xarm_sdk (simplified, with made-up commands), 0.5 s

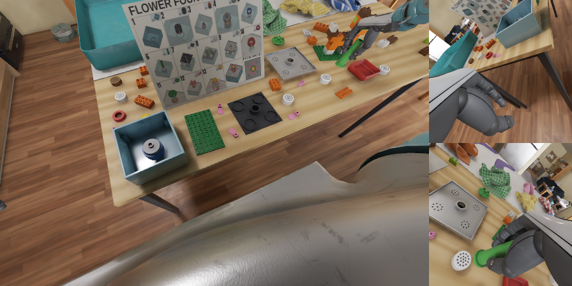R 446 -672 120, 0 -1 -100, 97 -23 0, 16, tips 16 30 124, 23 62 125, 6 60 126. L 381 420 81, 0 0 -100, -64 77 0, 10, tips 15 -29 124, 15 -64 126, 7 -43 74. Base. Camera 146 -26 491, 42 -19 -89, -41 -91 0
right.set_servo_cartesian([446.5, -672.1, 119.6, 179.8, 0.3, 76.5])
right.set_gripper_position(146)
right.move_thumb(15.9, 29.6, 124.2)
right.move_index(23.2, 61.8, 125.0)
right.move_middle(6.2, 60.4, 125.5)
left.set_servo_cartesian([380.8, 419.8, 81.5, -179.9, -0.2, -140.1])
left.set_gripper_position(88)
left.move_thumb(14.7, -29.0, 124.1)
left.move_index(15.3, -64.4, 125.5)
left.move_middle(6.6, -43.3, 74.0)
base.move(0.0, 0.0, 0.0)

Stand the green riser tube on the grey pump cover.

right.set_servo_cartesian([442.6, -573.5, 124.1, 179.9, 0.0, 98.9])
right.set_gripper_position(9)
right.move_thumb(15.9, 43.9, 119.7)
right.move_index(22.3, 55.2, 122.8)
right.move_middle(6.0, 52.9, 121.9)
left.set_gripper_position(93)
left.move_thumb(14.8, -28.9, 124.1)
left.move_index(15.8, -64.6, 125.6)
left.move_middle(6.6, -43.5, 73.6)
base.move(0.0, -0.1, 0.0)
